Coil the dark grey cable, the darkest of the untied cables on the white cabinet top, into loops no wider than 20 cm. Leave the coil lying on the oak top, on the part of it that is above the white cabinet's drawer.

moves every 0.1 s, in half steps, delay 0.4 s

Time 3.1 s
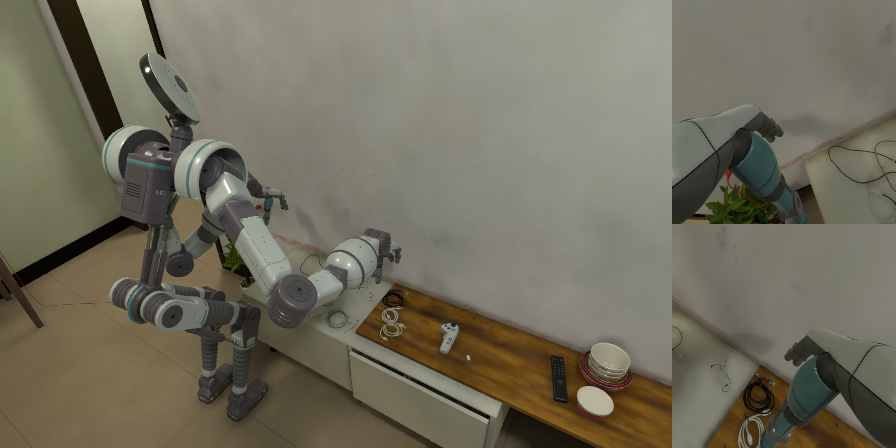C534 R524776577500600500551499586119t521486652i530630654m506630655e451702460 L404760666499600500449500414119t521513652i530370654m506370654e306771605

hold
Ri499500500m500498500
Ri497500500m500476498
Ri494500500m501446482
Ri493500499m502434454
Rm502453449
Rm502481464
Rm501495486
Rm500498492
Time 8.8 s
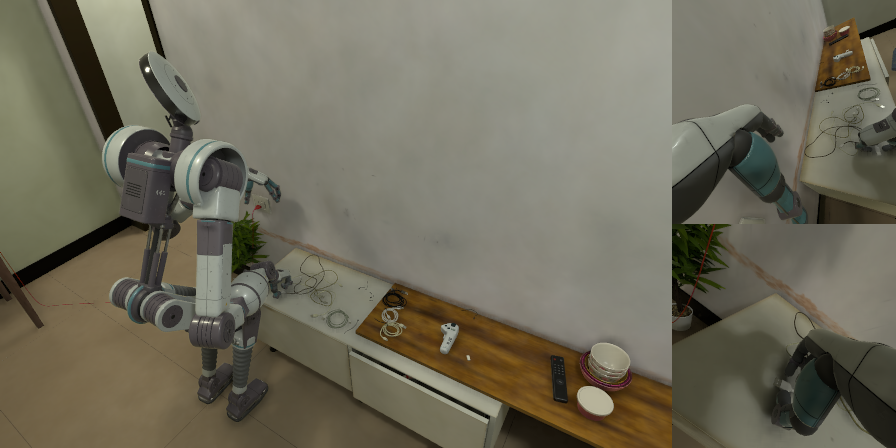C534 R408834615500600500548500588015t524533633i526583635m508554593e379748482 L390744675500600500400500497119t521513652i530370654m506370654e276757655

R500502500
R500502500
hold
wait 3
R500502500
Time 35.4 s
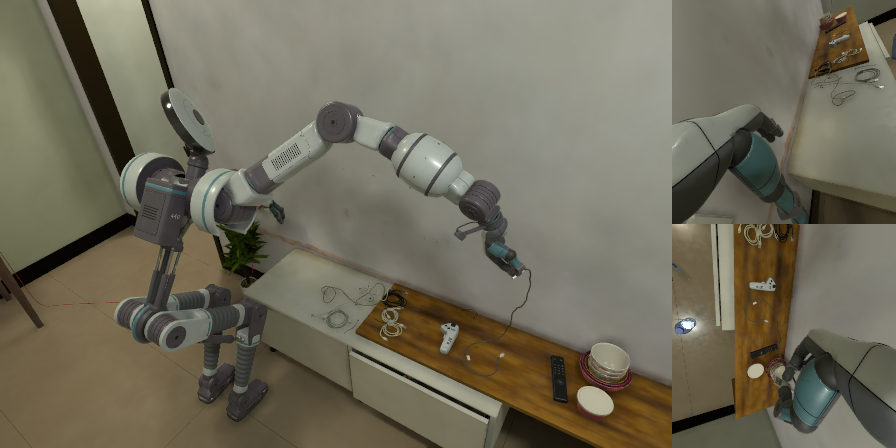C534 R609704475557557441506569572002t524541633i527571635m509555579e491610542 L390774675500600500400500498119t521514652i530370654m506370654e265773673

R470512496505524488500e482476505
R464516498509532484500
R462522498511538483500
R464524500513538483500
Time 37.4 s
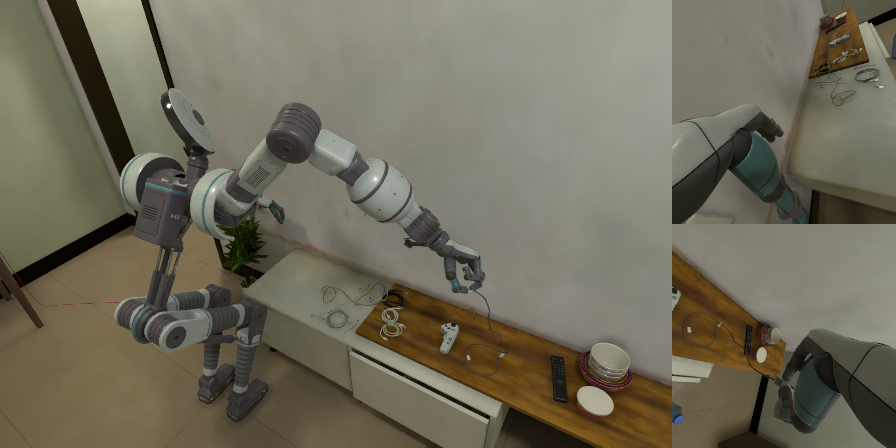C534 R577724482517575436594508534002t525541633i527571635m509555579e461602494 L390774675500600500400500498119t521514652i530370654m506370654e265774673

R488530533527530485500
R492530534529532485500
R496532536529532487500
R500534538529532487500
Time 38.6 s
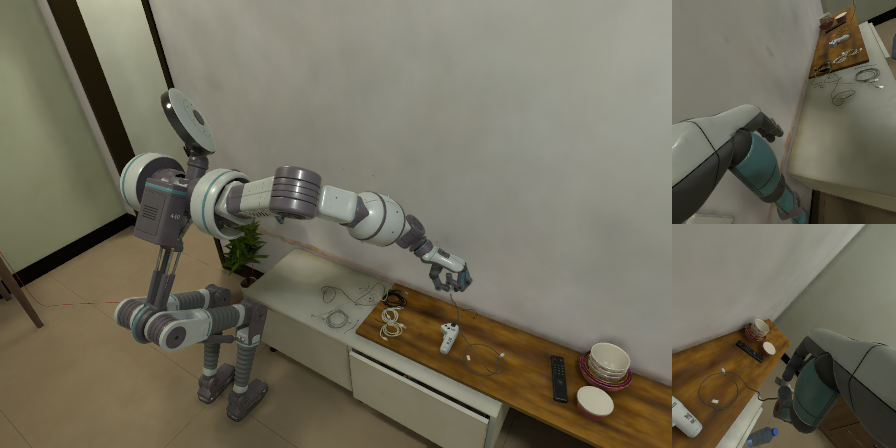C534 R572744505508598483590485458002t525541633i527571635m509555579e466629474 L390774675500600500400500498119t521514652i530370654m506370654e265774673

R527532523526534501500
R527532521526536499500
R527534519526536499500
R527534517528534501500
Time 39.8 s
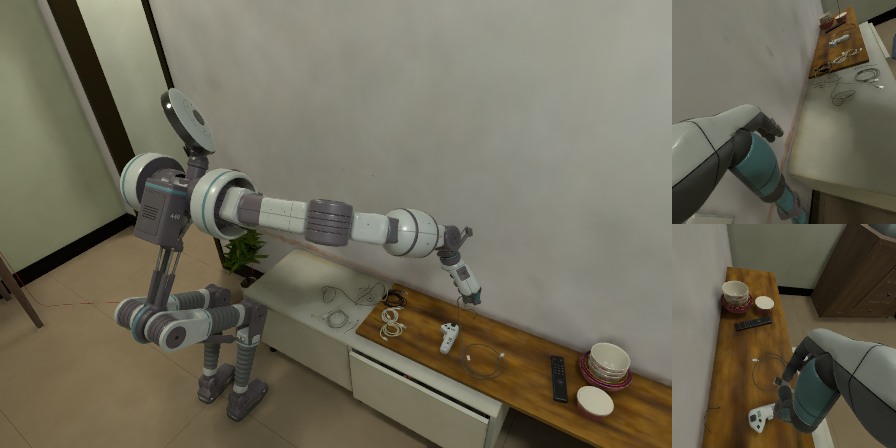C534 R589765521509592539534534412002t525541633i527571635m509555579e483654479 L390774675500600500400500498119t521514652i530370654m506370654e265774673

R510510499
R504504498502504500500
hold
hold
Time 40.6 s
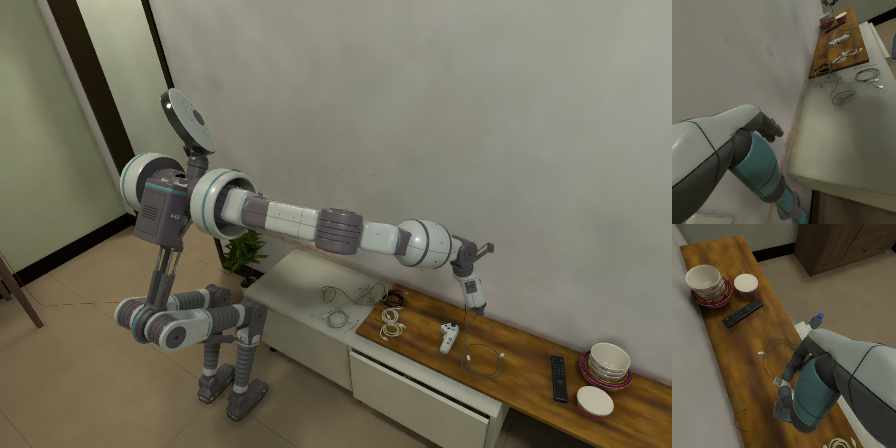C534 R596772522518583553510552415002t525541633i527571635m509555579e487661481 L390774675500600500400500498119t521514652i530370654m506370654e265774673

R526530493512530505500
R526530491512534503500
R527530489510536503500
R525530487506536502500
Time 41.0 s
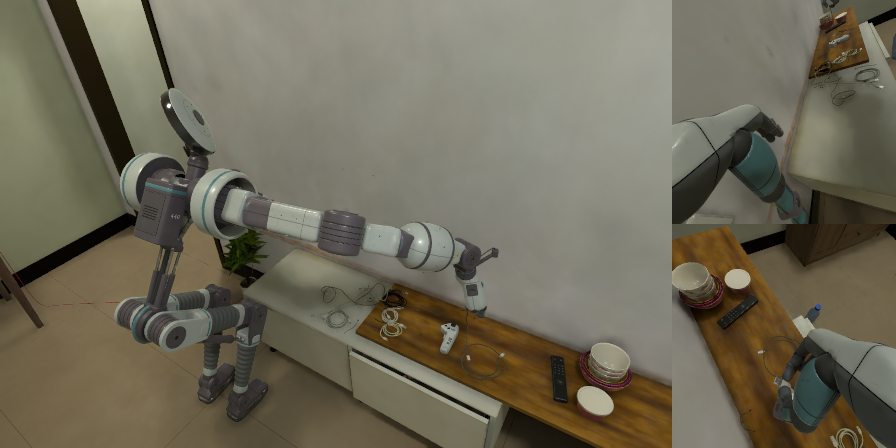C534 R600776522524579556497558419002t525541633i527571635m509555579e490665484 L390774675500600500400500498119t521514652i530370654m506370654e265774673

R523532487506534500500
R521532485506534500500
R519532485504536500500
R517532483504536500500
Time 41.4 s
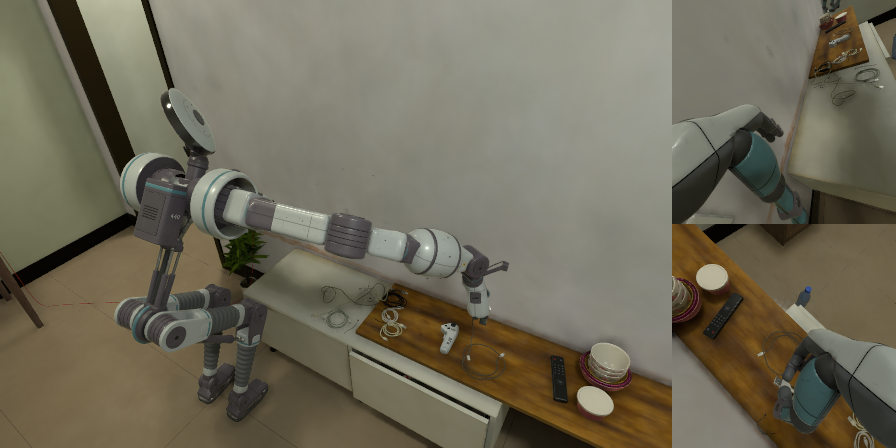C534 R606782520536576554475563427002t525541633i527571635m509555579e494671489 L390774675500600500400500498119t521514652i530370654m506370654e265774673

R515534483504536500500
R515536479504536498500
R511540479504536498500
R511540477506536498500
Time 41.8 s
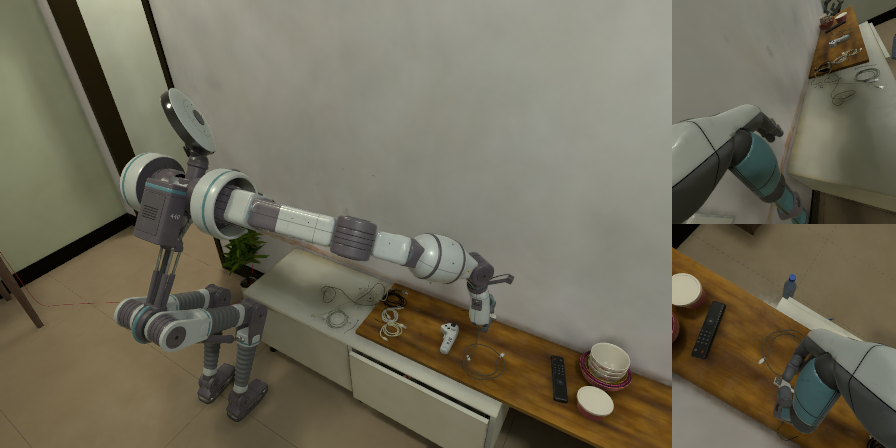C534 R610788517547575547459566437002t525541633i527571635m509555579e496675492 L390774675500600500400500498119t521514652i530370654m506370654e265774673

R509546474506534496500
R508552468504534496500
R506558466504532494500
R504562462504528494500
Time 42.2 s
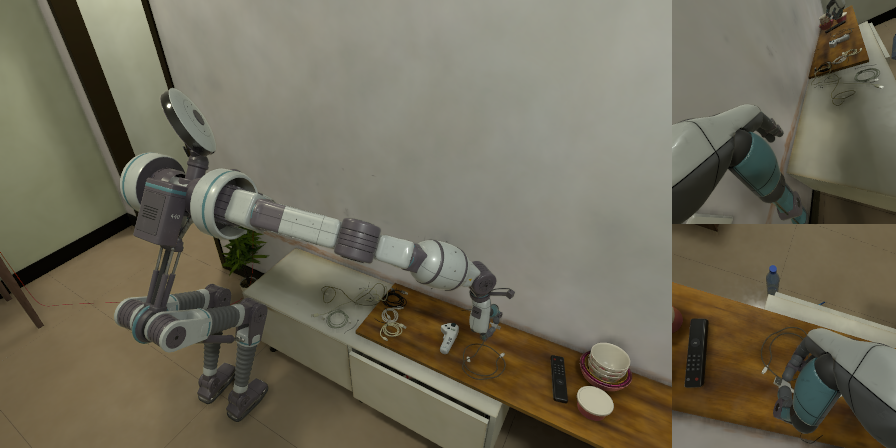C534 R614797512560572535443569455002t525541633i527571635m509555579e499682497 L390774675500600500400500498119t521514652i530370654m506370654e265773673

R500564462502522494500
R498562466500518494500
R495550472498514496500
R495536480498512498500
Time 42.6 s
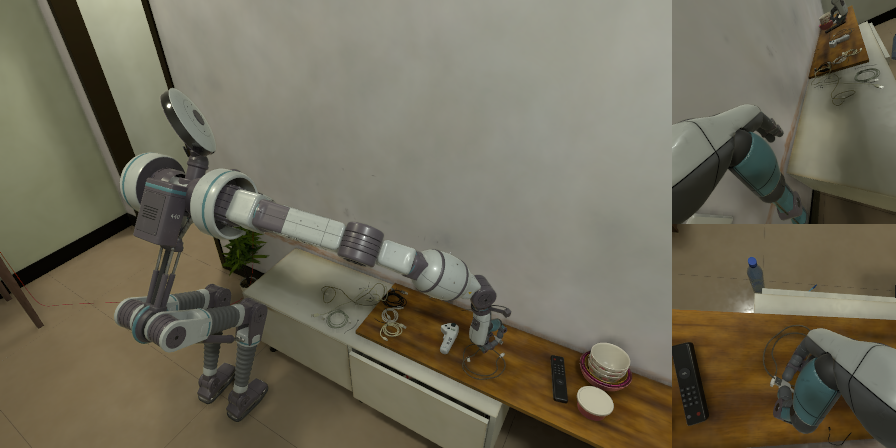C534 R616809504569569522437572471002t525541633i527571635m509555579e501690502 L390774675500600500400500498119t521514652i530370654m506370654e265774673

R497526486500510498500
R497522490500508498500
hold
R500504500
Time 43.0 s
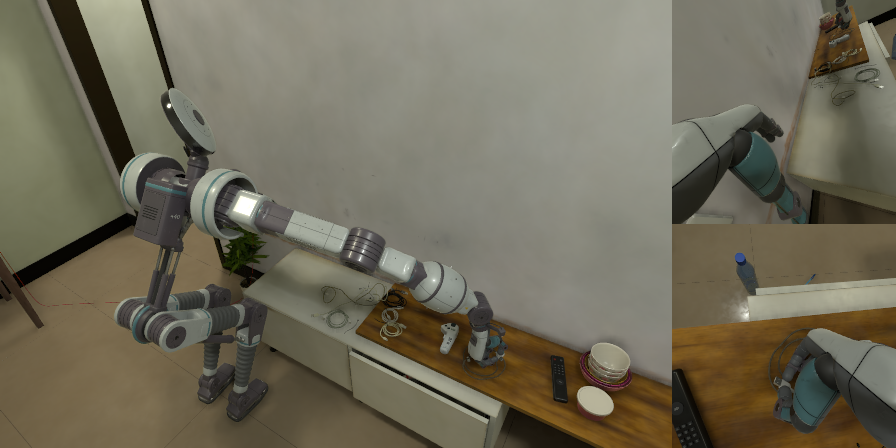C534 R616820498573567514437574478002t525541633i527571635m509555579e502698505 L390774675500600500400500498119t521514652i530370654m506370654e265774673

hold
hold
R494500492500502504500
R487498483502504506500
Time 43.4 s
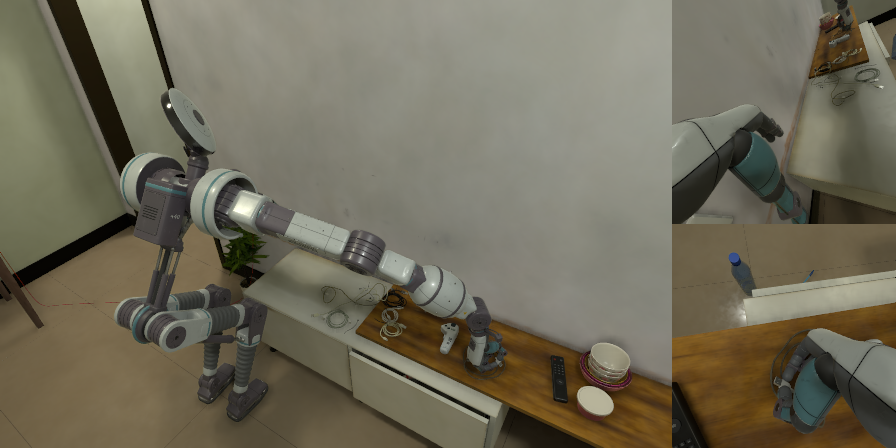C534 R615823496574566512436575481002t525541633i527571635m509555579e502700506 L390774675500600500400500498119t521514652i530370654m506370654e265773673

R485498479502504506500
R487498481502502506500
R491500489
hold
R500500500
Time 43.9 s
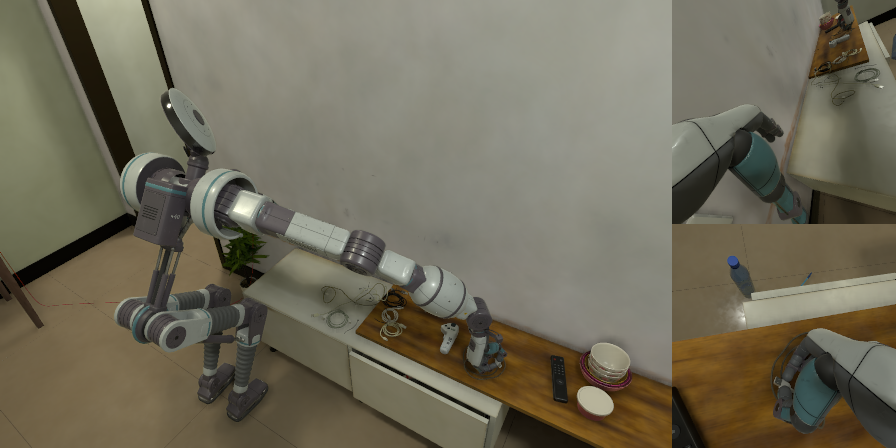C534 R614823494573568511434573483002t525541633i527571635m509555579e502700505 L390774675500600500400500498119t521514652i530370654m506370654e265773673

hold
Rt501505498i501495497
R500500500t500502499i500498499
Rt500499500i500501500
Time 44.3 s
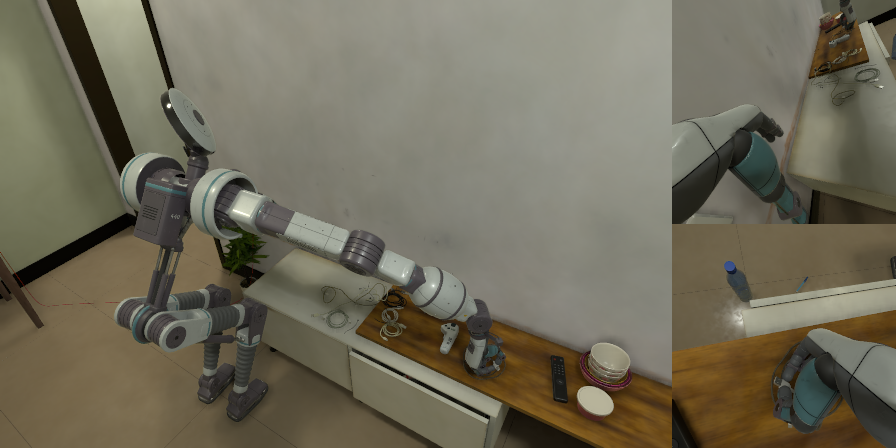C534 R612823492571570511432572483002t525541633i527571635m509555579e501699505 L390774675500600500400500498119t521514652i530370654m506370654e265774673

hold
Rt500499500i500501500
Rt500499500i500501500
Rt500496500i500503500
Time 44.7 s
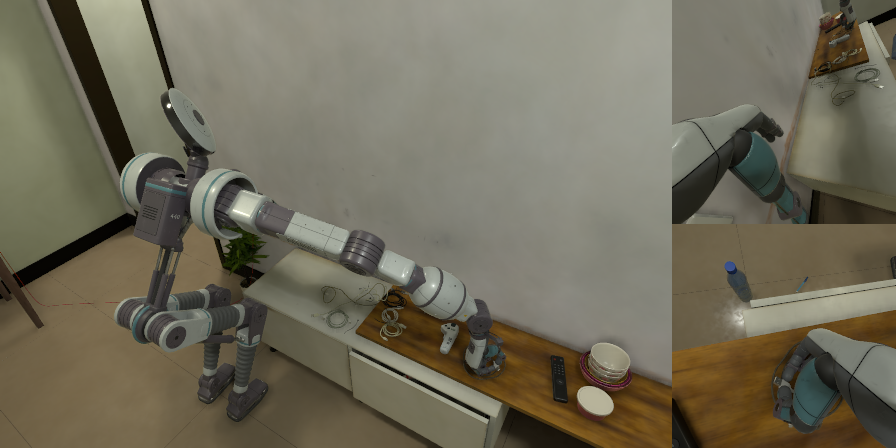C534 R612823492571570511432572483003t525540634i527571635m509555579e501699505 L390774675500600500400500498119t521514652i530370654m506370654e265774673

Rt500494500i499508500m500499504
Rt500496500m500499508
Rt499500500m500498509
Rm500500508
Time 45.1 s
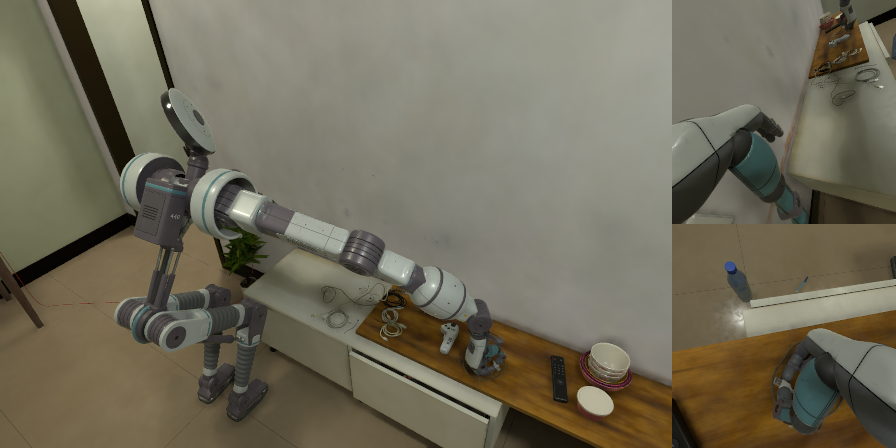C534 R612823492571570511432572483005t525539634i527573635m509555579e501699505 L390774675500600500400500498119t521514652i530370654m506370654e265773673

Rm500501506
Rm500501504
hold
Rm500500501
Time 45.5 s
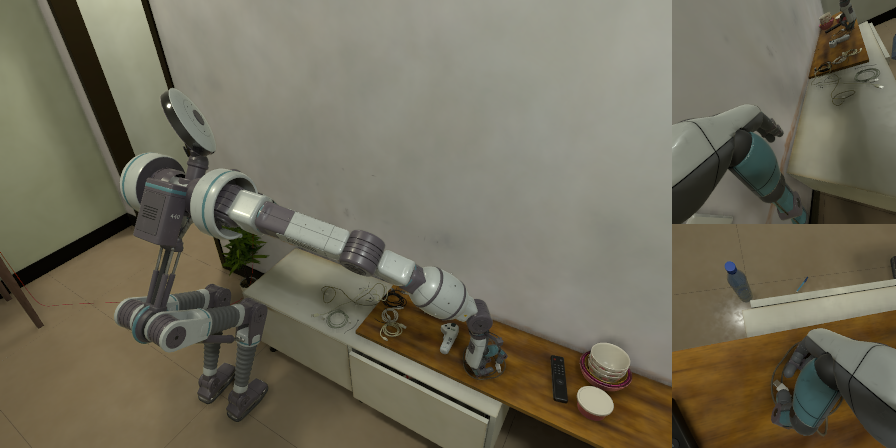C534 R612823492571570511432572483011t524535634i526580635m509553587e501699505 L390774675500600500400500498119t521514652i530370654m506370654e265773673

hold
R500498500
R500488498500496500500
R500472498500490500500
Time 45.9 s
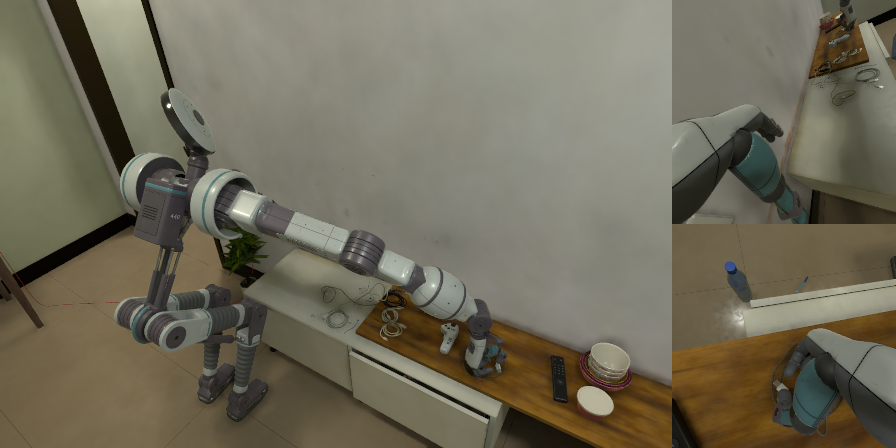C534 R612823492571570511432572483011t524536634i526581635m509554592e501699505 L390774675500600500400500498119t521514652i530370654m506370654e265773673

R500452496500482500500
R496438498500474500500
R484434497500468500500
R468438500500466500500
R454444502500464502500e475422451
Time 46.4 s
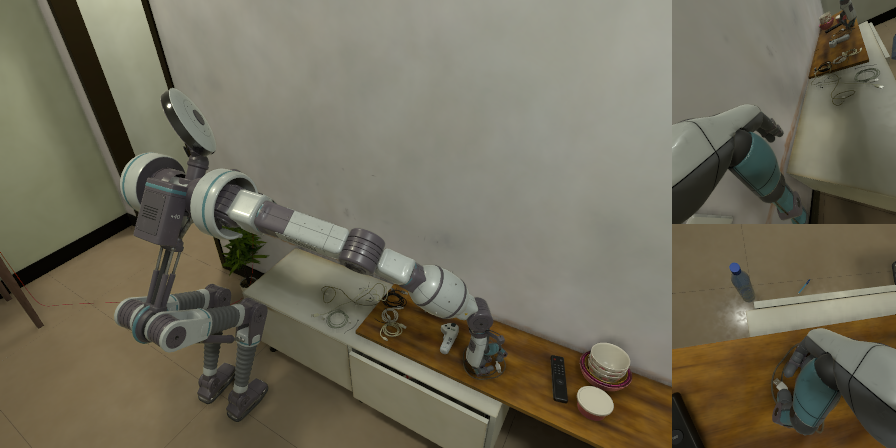C534 R612817492570569516434572478011t524536634i526581635m509554593e501694502 L390774675500600500400500498119t521514652i530370654m506370654e265774673

R446450501502464502500
R440452503502462502500
R438452501500462502500
R442454503500464502500
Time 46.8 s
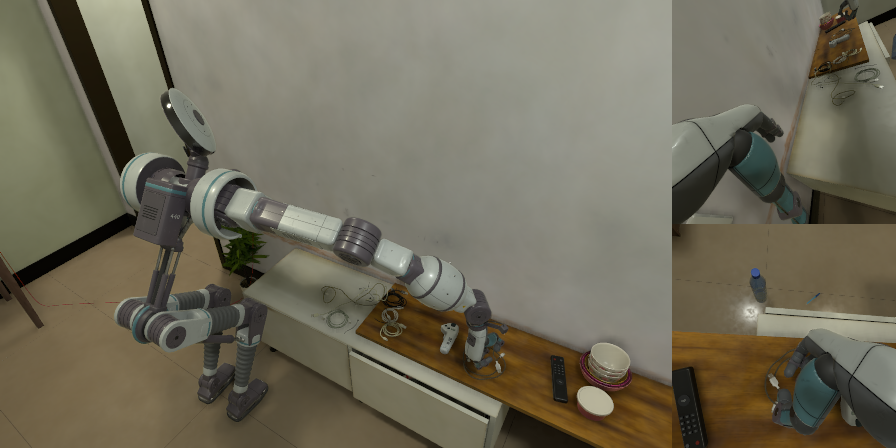C534 R606804492565570531441572463011t524536634i526581635m509554593e497678493 L390774675500600500400500498119t521514652i530370654m506370654e265773673

R444454501502464502500
R444454503502464502500
R446454503502464500500
R450458503500466500500
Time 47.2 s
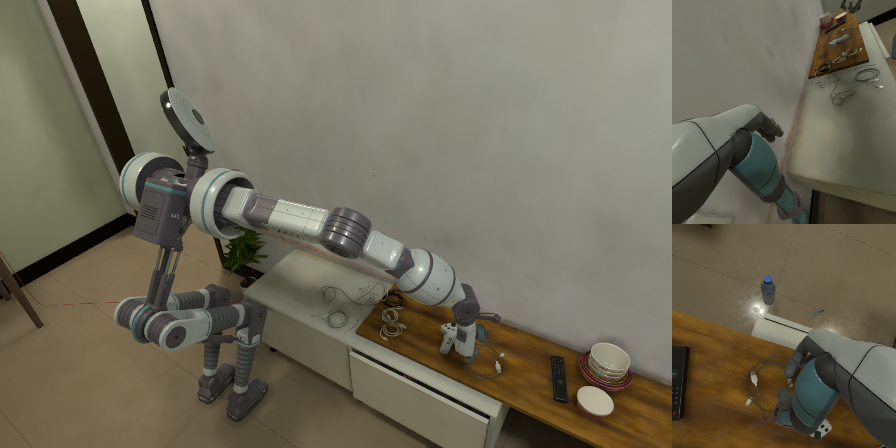C534 R593794493554570547453571449011t524536634i526581635m509554593e489663484 L390774675500600500400500498119t521514652i530370654m506370654e264773673

R456462504500470502500
R466472502502476502500
R478482501502484500500
R488492501
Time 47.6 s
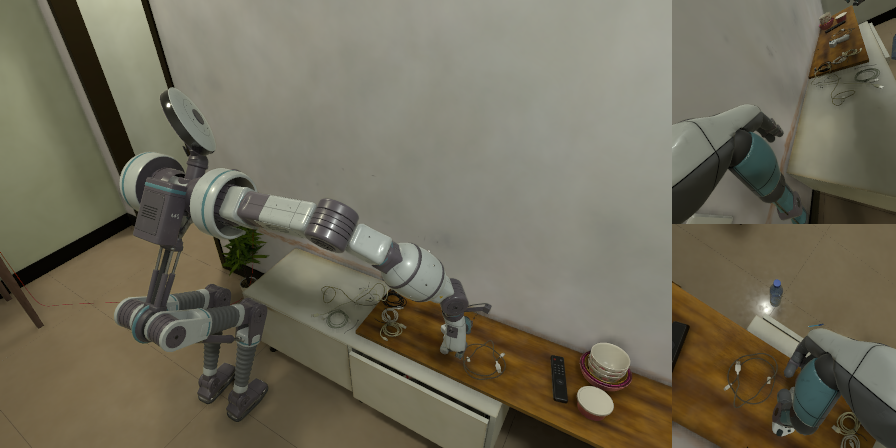C534 R581785495540570559467572438011t524536634i526581635m509554593e481652477 L390774675500600500400500498119t521514652i530370654m506370654e264773673

hold
hold
hold
L515502491500498498500t500497501i500503501m500503500
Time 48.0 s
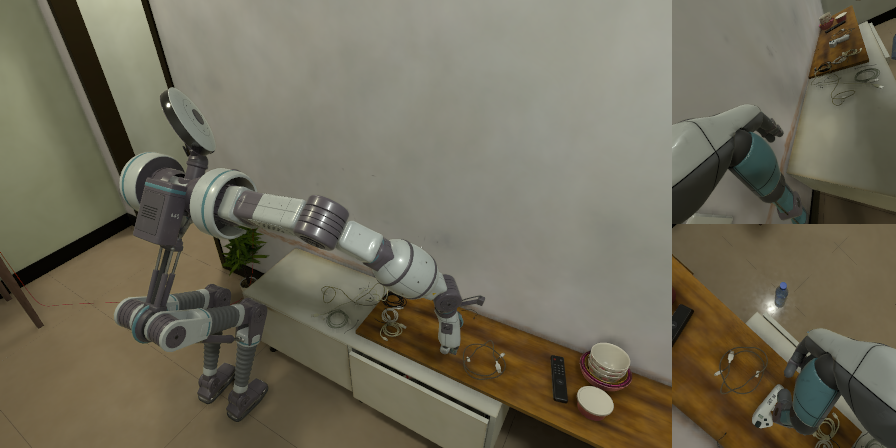C534 R575780495533569564475572435011t524536634i526581635m509554593e476648474 L390774675500600500400500498119t521514652i530370654m506370654e264773673

L531506478498494498500t500494501i500507501m500507500
L552510463496490498500t500491501i500510501m500510500
L569514452494488496500t500490500i500510500m500511500
L579516442494486494500t500489500i500509500m500511500
L585516438494484494500t500489500i500509500m500510500
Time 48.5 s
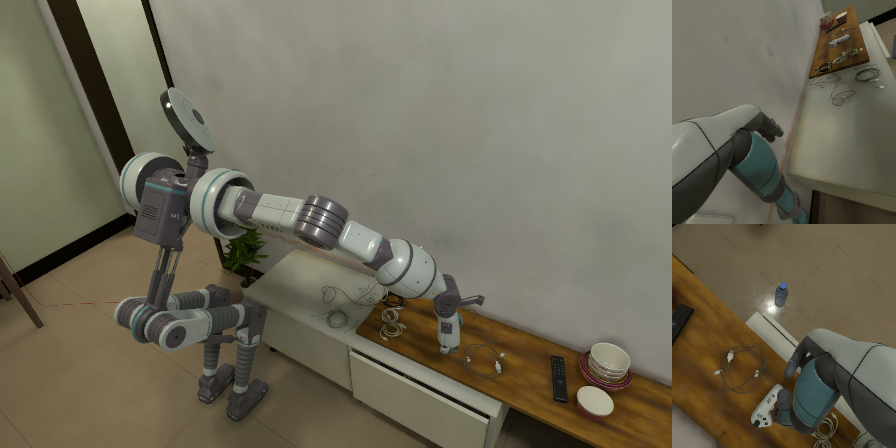C534 R575780495533569564475572435011t524536634i526581635m509554593e476648473 L392775674501600500400501497119t521512652i530372654m506372654e268775672

L587516438494484494500t500489500i500510500m500510500
L587518438492484494500t500489500i500510500m500511500
L587518436492484492500t500489500i500510500m500511500
L587518436494484492500t500489500i500510500m500511500
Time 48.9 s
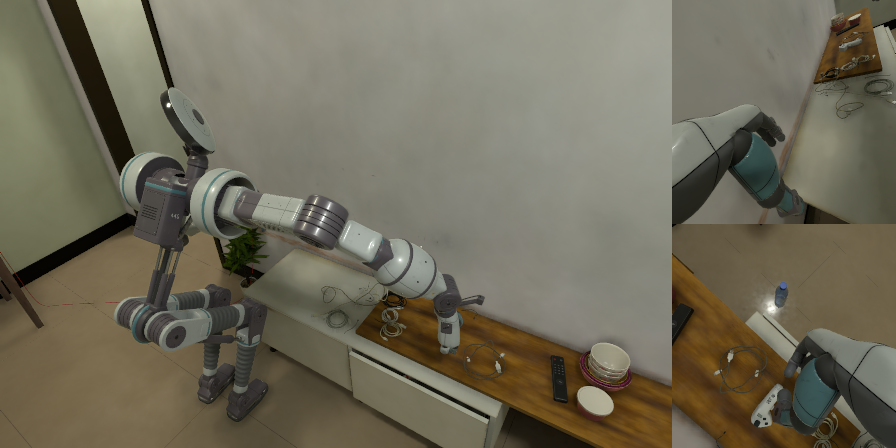C534 R575780495533569564475572435011t524536634i526581635m509554593e476648474 L407778664504600495401503487092t522499653i530386655m506386654e284784664

L585518436494484494500t500490500i500511500m500511500e568520459
L585518436492484494500t500491500i500511500m500511500e565510479
L587520438492484492500t500491500i500506500m500505500e564510467
L587520438494484492500t500493500i500506500m500505500e565512443
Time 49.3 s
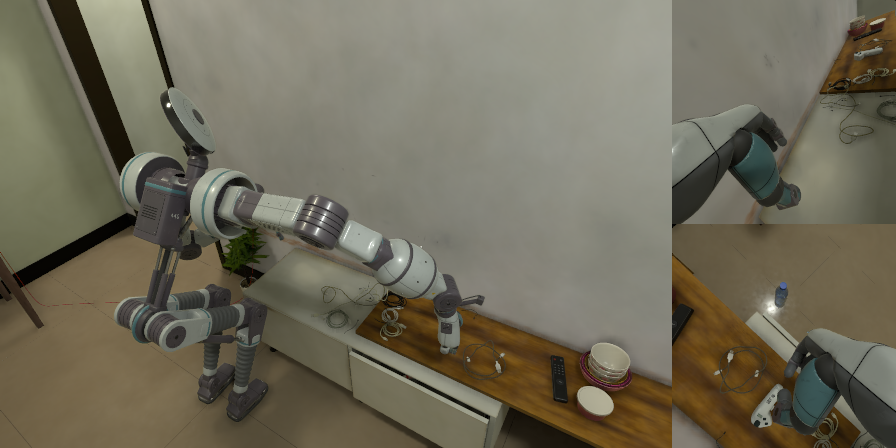C534 R575780495533569564475572435011t524536634i526581635m509554593e476648474 L426782650509599491403506475066t522485653i530399655m506399655e301791652

L587518436494484492500t500498500e566512429
L587518436492484492500t500501500m500501500e564510427
L585520436492484494500t500495499i500505499m500502499e561504435
L585520436494484494500t500499500i500500499m500501500e561492479
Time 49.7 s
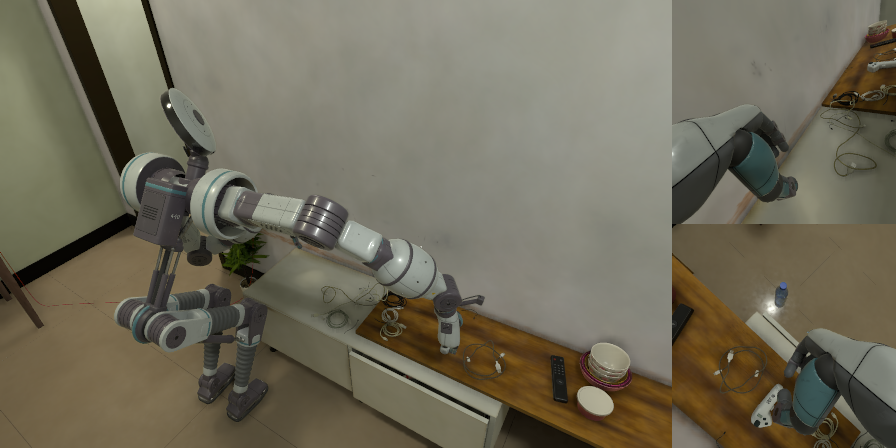C534 R575780495533569564475572435011t524536634i526581635m509554593e476648474 L444786637514598487407508463043t522473653i530410655m506410655e316794644

L587518436494484492500t500498500i500501500e565478523
L587522438492484492500t500501500i500498500e570470546
L585526438492484494500e576464546
L583532438492486494500i500499500e580460542
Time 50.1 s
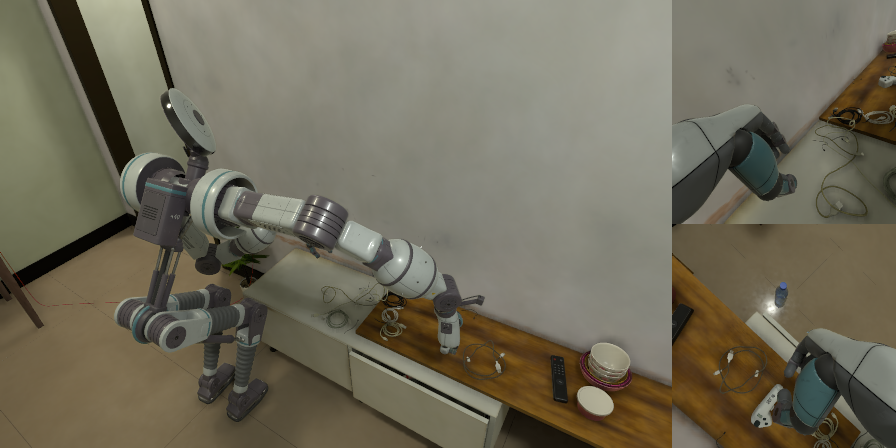C534 R575780495533569564475572435011t524536634i526581635m509554593e476648474 L463789623520597484413510453035t522470653i530416654m506413654e330794633

L583538440494488494500e582454540
L581542442494490496500e584448534
L577544448494490496500e585444528
L569542452494490496500e581446522
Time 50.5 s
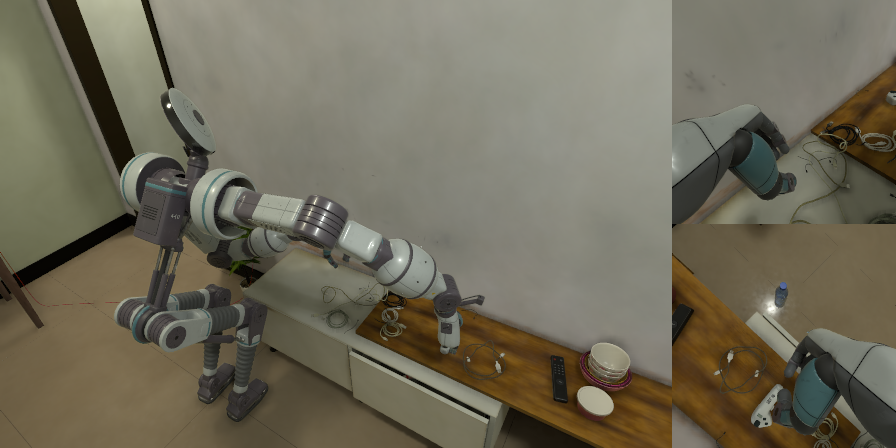C534 R575780495533569564475572435011t524536634i526581635m509554593e476648474 L482794610526595483419512442036t522470653i530414654m506414654e347787642

L552534465e558464501
L537522476496496498500e533484484
L519510489
hold
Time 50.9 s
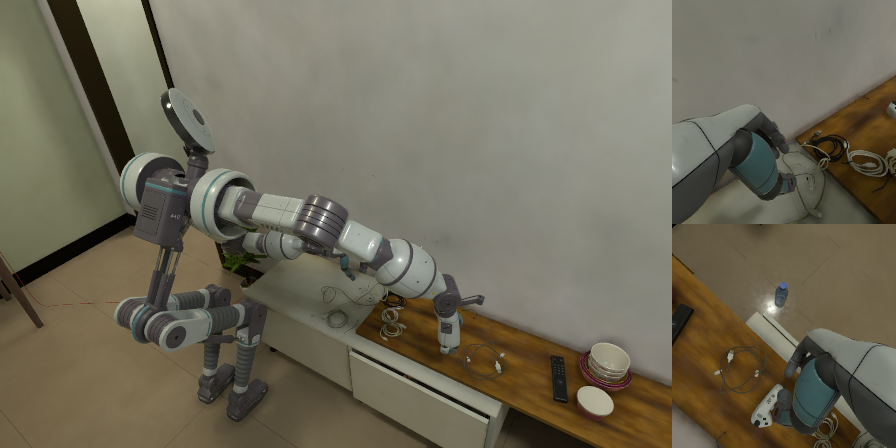C534 R575780495533569564475572435011t524536634i526581635m509554593e476648474 L499803598530593482425512435037t522470653i530414654m506414654e365776647

hold
hold
L500502500
hold
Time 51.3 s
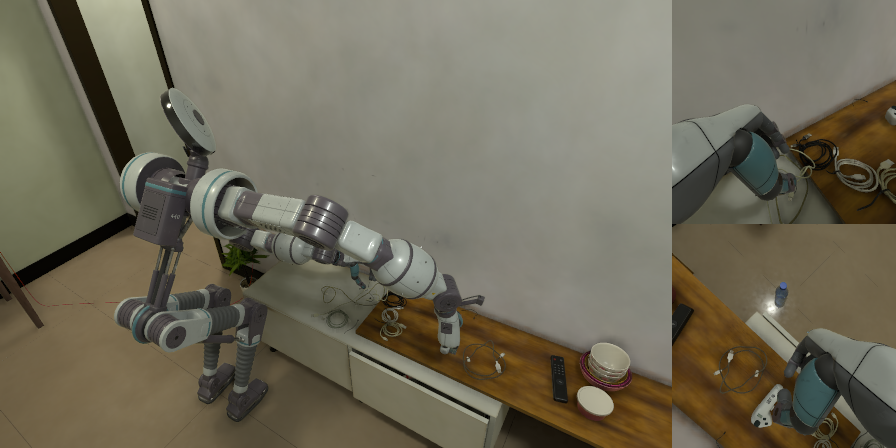C534 R575780495533569564475572435011t524536634i526581635m509554593e476648474 L506806593532593481427512433037t522470653i530414654m506414654e369773645

L500502500
hold
hold
hold
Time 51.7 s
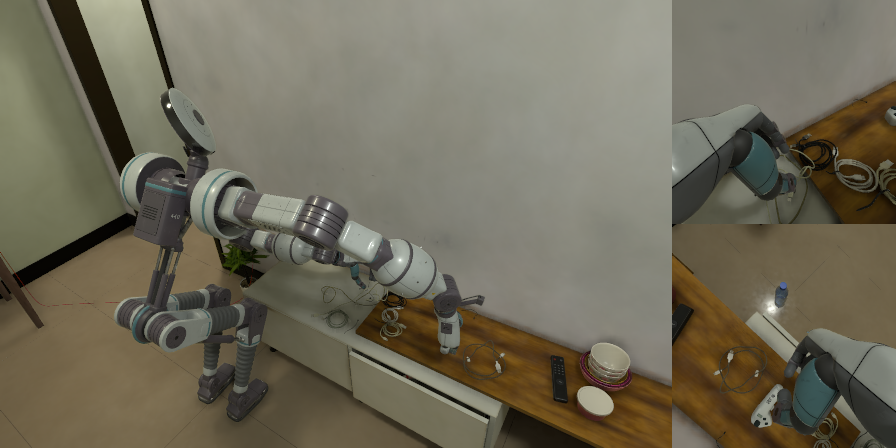C534 R575780495533569564475572435011t524536634i526581635m509554593e476648473 L506807593532593481426512433037t522470653i530414654m506414654e369774645

L506510496
L515518491
L523528483
L525534481
L523536483e517496475
L519534487e513496481
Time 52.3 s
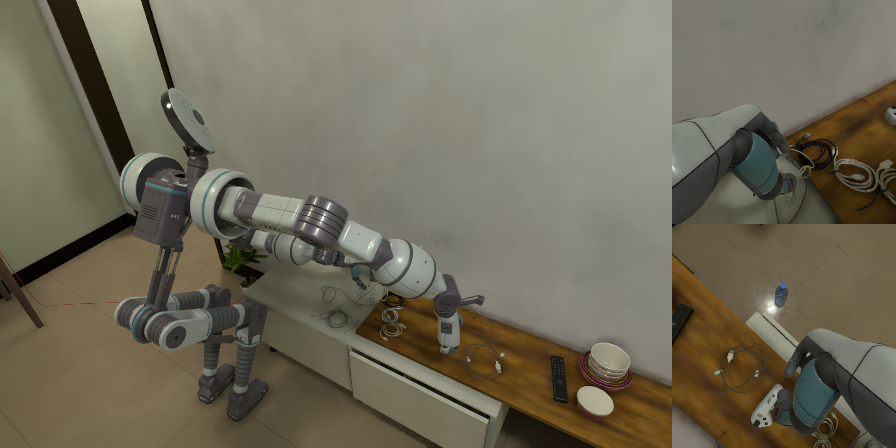C534 R575780495533569564475572435011t524536634i526581635m509554593e476648473 L507809593532593481426511433037t522470653i530414654m506414654e370774643

L512528493e509498486
L506522494
L502512498500498500500
hold
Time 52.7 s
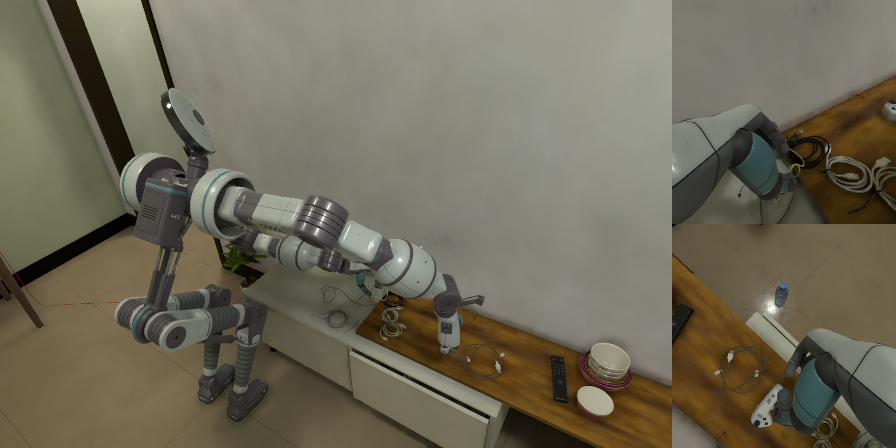C534 R575780495533569564475572435011t524536634i526581635m509554593e476648474 L512816589532593481426512433037t522470653i530414654m506414654e373773638

hold
hold
hold
hold
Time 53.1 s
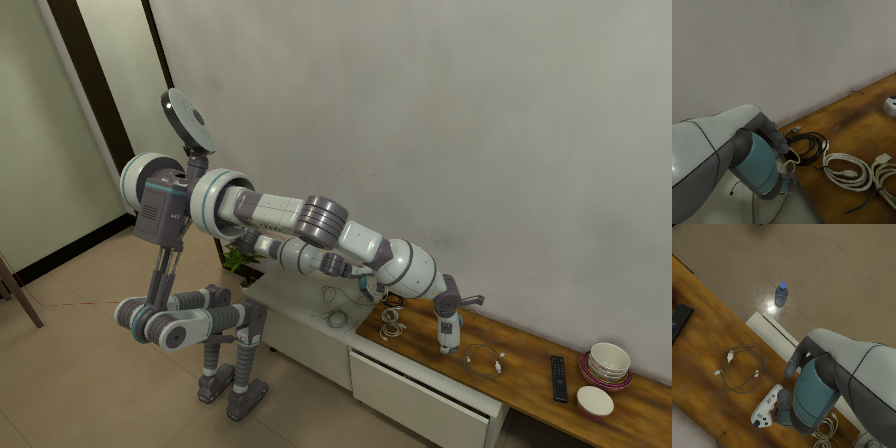C534 R575780495533569564475572435011t524536634i526581635m509554593e476648473 L513819588532593481427511433037t522470653i530414654m506414654e374773636

L502498502
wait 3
Lt500497500i500503500m500503500
Lt500496500i500504500m500505500
Li500505500m500505500
Lt500497500i500505500m500505500
Lt500497500i500505500m500505500
